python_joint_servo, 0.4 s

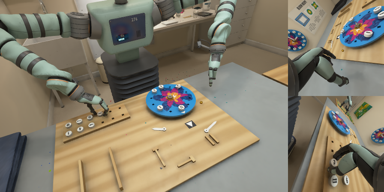R joints 96 96 -118 127 107 -19 -24, 389 -271 36, 0 0 -100, 50 86 0, 31, tips 12 18 104, 18 61 105, 4 62 105. L joints 104 85 -113 121 79 -27 35, 480 236 79, 0 0 -100, -77 64 0, 48, tips 13 2 103, 12 -80 105, 5 -37 62. Torso joints 200. Base. Camera 915 -239 480, -74 25 -62, 40 91 -10
right.servo_j([1.683, 1.675, -2.068, 2.219, 1.872, -0.335, -0.417])
right.gripper.move(0.031)
right.move_thumb(0.012, 0.018, 0.104)
right.move_index(0.018, 0.061, 0.105)
right.move_middle(0.004, 0.062, 0.105)
left.servo_j([1.808, 1.487, -1.971, 2.109, 1.373, -0.478, 0.619])
left.gripper.move(0.048)
left.move_thumb(0.013, 0.002, 0.103)
left.move_index(0.012, -0.080, 0.105)
left.move_middle(0.005, -0.037, 0.062)
torso.move(0.200)
base.move(0.000, 0.000, 0.000)

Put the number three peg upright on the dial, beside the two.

right.servo_j([1.684, 1.675, -2.068, 2.218, 1.870, -0.336, -0.414])
right.gripper.move(0.021)
right.move_thumb(0.013, 0.021, 0.104)
right.move_index(0.018, 0.052, 0.105)
right.move_middle(0.004, 0.057, 0.105)
left.move_thumb(0.013, 0.002, 0.104)
left.move_index(0.013, -0.080, 0.105)
left.move_middle(0.005, -0.036, 0.062)
